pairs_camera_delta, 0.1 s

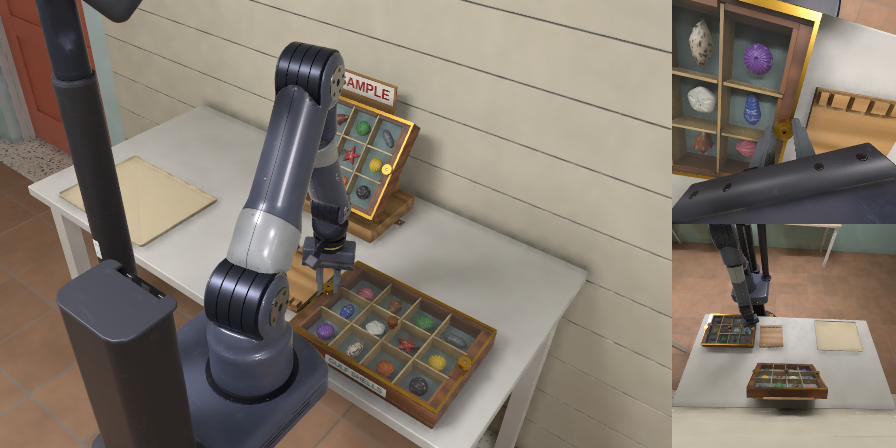R -18 139 1413, -3 79 61, -99 -10 8, 24. Base. Camera 1840, 3 -79 -61

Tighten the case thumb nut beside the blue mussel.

position x=+0 y=+1 z=-1 rotation rx=+0.4 ry=-9.9 rz=-7.6 grip=+15 | base forward=+0 left=+0 turn_left=+0.0
